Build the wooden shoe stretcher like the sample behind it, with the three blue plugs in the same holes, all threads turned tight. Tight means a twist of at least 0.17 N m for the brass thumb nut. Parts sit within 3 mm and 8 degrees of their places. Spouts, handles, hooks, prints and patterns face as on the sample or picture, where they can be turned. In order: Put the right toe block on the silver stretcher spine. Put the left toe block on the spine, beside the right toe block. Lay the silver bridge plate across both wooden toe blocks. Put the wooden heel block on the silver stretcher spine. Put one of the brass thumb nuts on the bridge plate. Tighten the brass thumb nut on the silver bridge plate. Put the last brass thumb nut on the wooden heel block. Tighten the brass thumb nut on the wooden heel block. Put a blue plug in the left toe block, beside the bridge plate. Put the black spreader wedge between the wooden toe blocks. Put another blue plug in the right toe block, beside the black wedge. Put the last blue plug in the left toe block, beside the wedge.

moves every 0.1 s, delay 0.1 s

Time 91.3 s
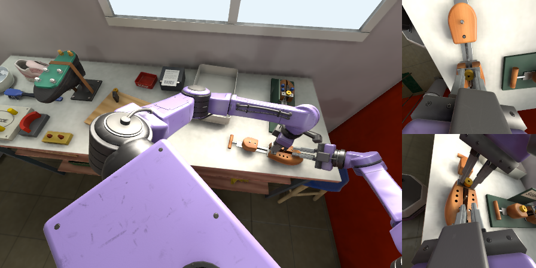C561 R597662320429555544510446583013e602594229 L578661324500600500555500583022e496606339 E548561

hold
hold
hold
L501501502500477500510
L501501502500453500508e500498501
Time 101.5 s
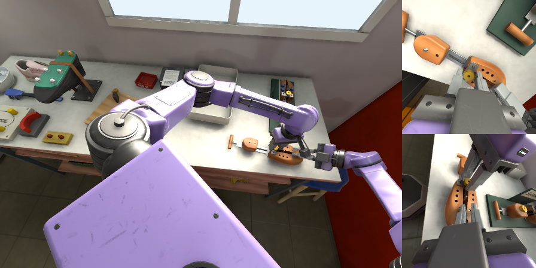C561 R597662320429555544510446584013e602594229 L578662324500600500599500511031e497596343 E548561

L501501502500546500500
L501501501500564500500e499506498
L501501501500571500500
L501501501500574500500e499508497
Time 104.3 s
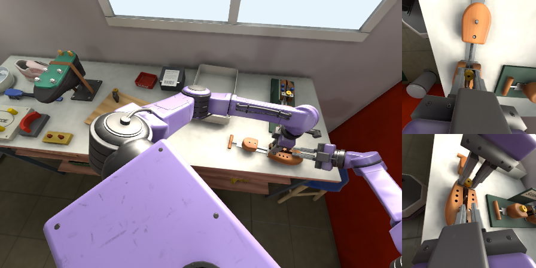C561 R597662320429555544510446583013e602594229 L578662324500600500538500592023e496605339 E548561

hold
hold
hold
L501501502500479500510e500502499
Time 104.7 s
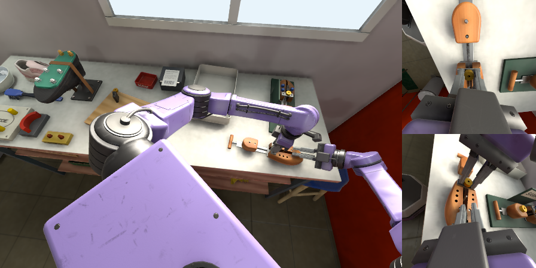C561 R597662320429555544510446583013e602594229 L578662324500600500548500588023e496605339 E548561

L501501502500457500507
L501501501500439500500e501500500
L501501500500432500500
L501502501500430500500e501498501
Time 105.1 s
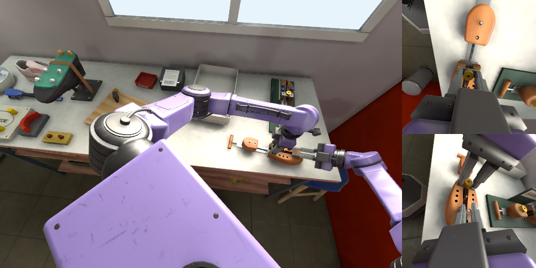C561 R597662320429555544510446583013e603594229 L578662324500600501515499599030e496605339 E548561

L501502501500433500500
L501502502499450500500e500499500
hold
hold
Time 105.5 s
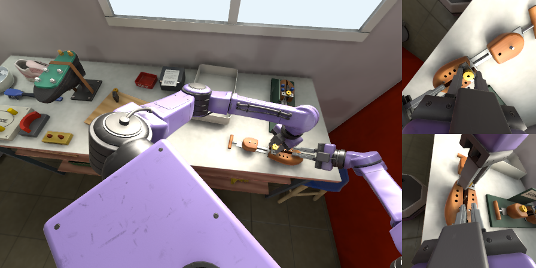C561 R597662320429555544510446583013e602594229 L578662324500600501447500585030e496604340 E548561

hold
hold
hold
L502501501500522500470
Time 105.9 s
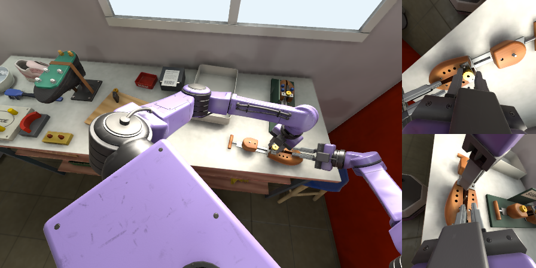C561 R597662320429555544510446584013e602594229 L578662324500600500438500579030e496605339 E548561

L501501501500543500500e501502499
L501501501500561500500e500504498
L501501501500568500500
L501501501500571500500e500504498
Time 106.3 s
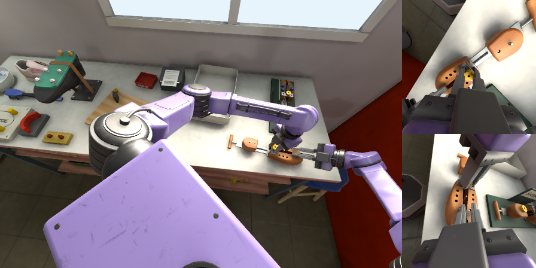C561 R597662320429555544510446583013e602594229 L578662324500600500468500595022e496605339 E548561

L501501501500568500500
L501501501500550500500e499504498
L501501502500530500500
hold
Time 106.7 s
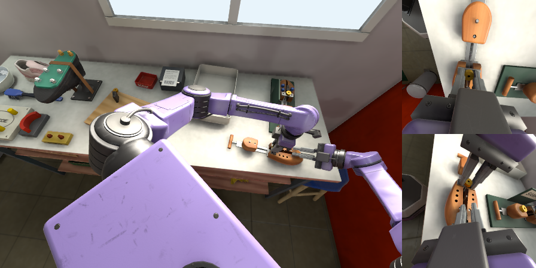C561 R597662320429555544510446583013e602594229 L578662324500600500538500593022e496605339 E548561

hold
L501501501
hold
L501501501500490500510
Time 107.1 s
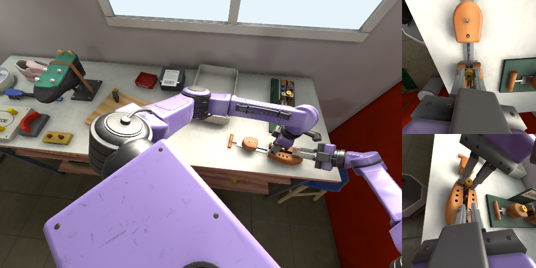C561 R597662320429555544510446583013e602594229 L578662324500600500547500588022e496606339 E548561

L501501501500470500509e500499501
L501501501500450500500
L501501501500439500500e501498501
L501501502500434500500
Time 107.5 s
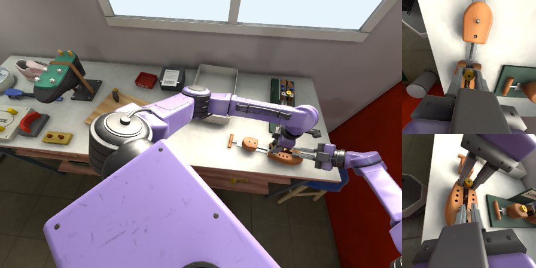C561 R597662320429555544510446583013e602594229 L578662324500600500525500597031e496605339 E548561

L500501502500432500500e500498501
L500501503500431500500
L500501502499431500500e500499501
L501501502499443500500
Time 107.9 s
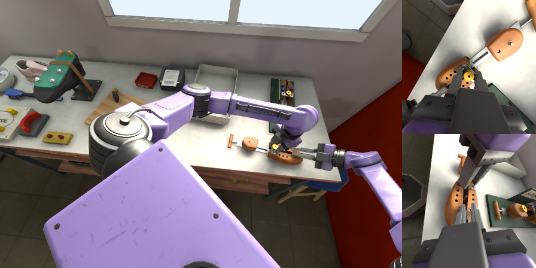C561 R597662320429555544510446583013e602594229 L578662324500600501454500589031e496604340 E548561

L501501501499463501500
L501501501500482501500
hold
hold
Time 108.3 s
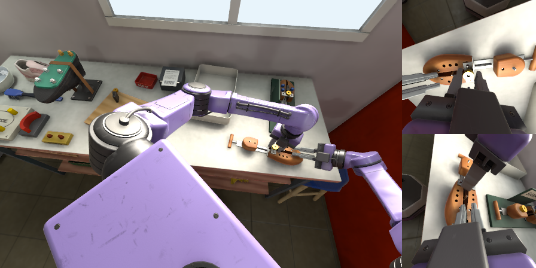C561 R597662320429555544510446584013e602594229 L578662324500600500417500555031e496604340 E548561

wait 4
L502502502
hold
hold
hold
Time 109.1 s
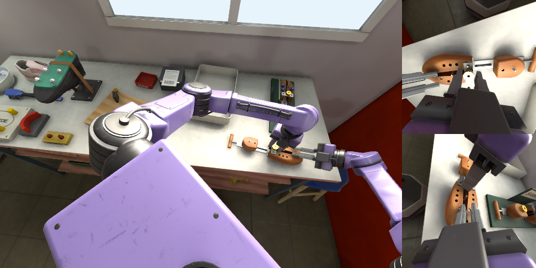C561 R597662320429555544510446583013e602594229 L578662324500600500416500554031e496604340 E548561

L501501502500521500469e499503499
L501501502500539500500
L501501502500539500500
L501501501500526500500
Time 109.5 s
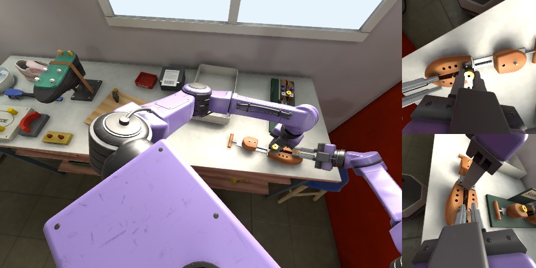C561 R597662320429555544510446583013e602594229 L578662324500600500430500572022e496604340 E548561

hold
hold
hold
hold
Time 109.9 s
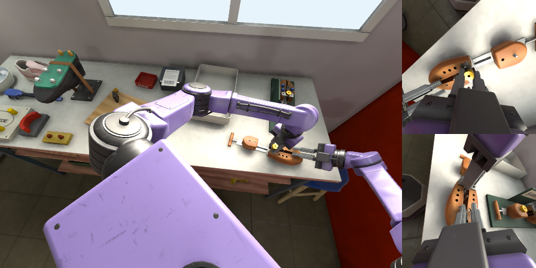C561 R597662320429555544510446584013e602594229 L578662325500600500441500580022e496604340 E548561

hold
hold
L500501500500502500510
L500501500500502501508
hold
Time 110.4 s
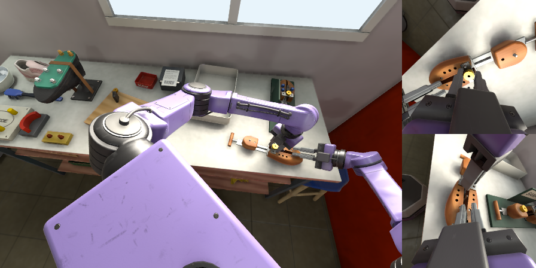C561 R597662320429555544510446584013e602594229 L578662324500600500442500581031e496604340 E548561

hold
L502497501499500500500
L502490501e500499501
L494481505500498500500e492495507
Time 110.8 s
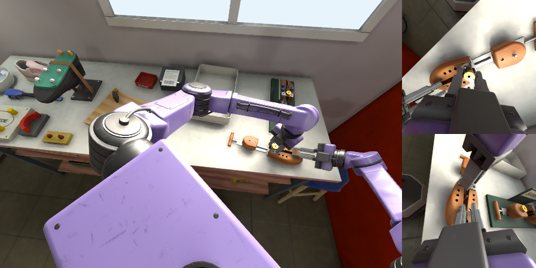C561 R597662320429555544510446584013e602594229 L578662324500600500442500582030e496604340 E548561

L480475511500496500500e480492515
L463474519500493500500e464489523
L449478525500490500500e450488527
L440483528499487501500e440487526
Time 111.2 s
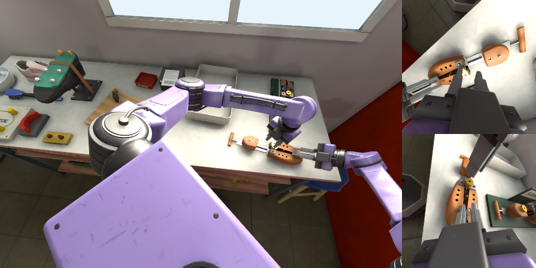C561 R597662320429555544510446583013e602594230 L571654328501600501439500579030e491602344 E548561

L436488530499486501500e435486522
L434491531499485501500e432485517
L433493531500485501500e430483512
L433494531500485501507e430480507
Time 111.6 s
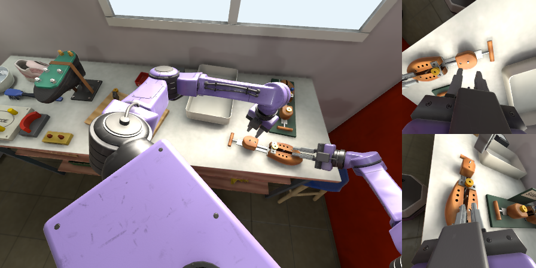C561 R597662320429555544510446584013e602594229 L551650337501600500428500569030e471598351 E548561

L433494531500485501500e430477502
L433495531499486501500e431473497
L433496532499486501500e432469492
L433497532499486501500e434465487
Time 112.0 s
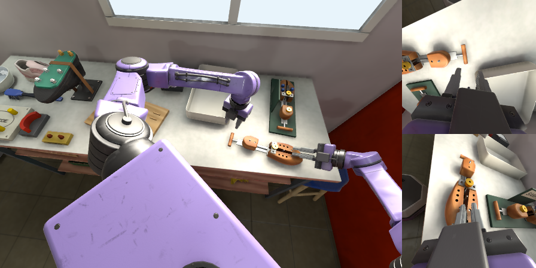C561 R597662320429555544510446584013e602594229 L530648346501600500418500557037e449591353 E548561

L433497532500485501500e437462482
L433497531500485501500
L433498531500485501500
L433498531499486501500
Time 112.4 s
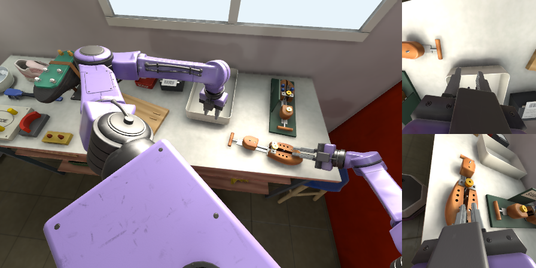C561 R597662320429555544510446584013e603594229 L509646356501600500410500543037e429579348 E548561

L434498531500486501500
L434498531500486500500e466459468
L434499531500485500500
L434499532500485500500
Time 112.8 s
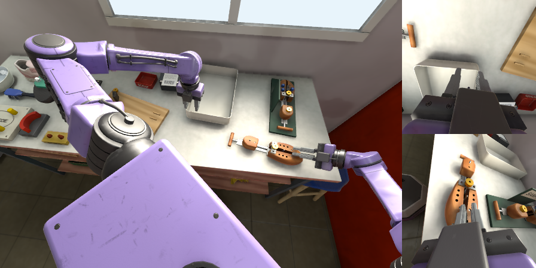C561 R597662320429555544510446584013e603594229 L487646365500600500404500528037e414566338 E548561

L434500532500486501500
L434500531500486501500
L433500531500486501500
L433500531500485500500e490484480
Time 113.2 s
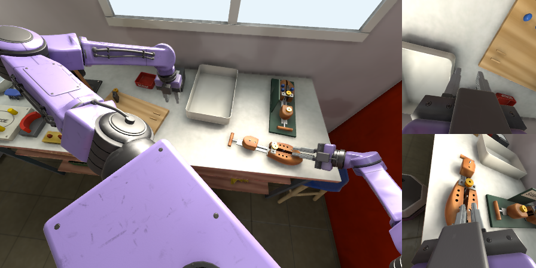C561 R597662320429555544510446584013e602594229 L466645375500600500401500513037e407557329 E548561

L433501532500486500500
L434501532500486500500
L434501532500486500500
L434501531500485501500
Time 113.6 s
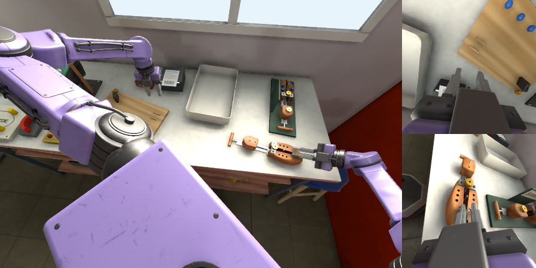C561 R597662320429555544510446584013e602594229 L445646384501600500400501497037e404553323 E548561

L434502531500485501500
L434503531500486501500
L434503531500486501500
L434504531500486501500
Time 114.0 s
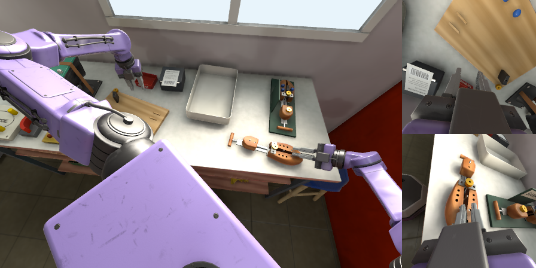C561 R597662320429555544510446584013e602594229 L423646394500600500402500481037e403554322 E548561

L434504531500485500500
L436505531500486500500
L437507530500486501500
L444508527501487501500
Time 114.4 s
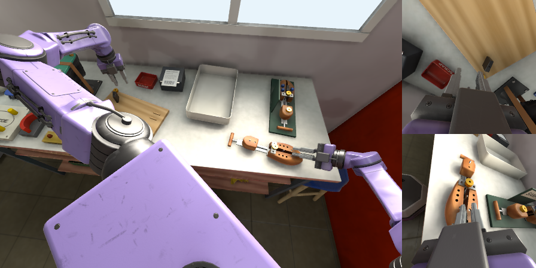C561 R597662320429555544510446584013e602594229 L402647403501600499406501466037e404559326 E548561

L456510522501488501500
L471509515501491501500
L485506509
hold
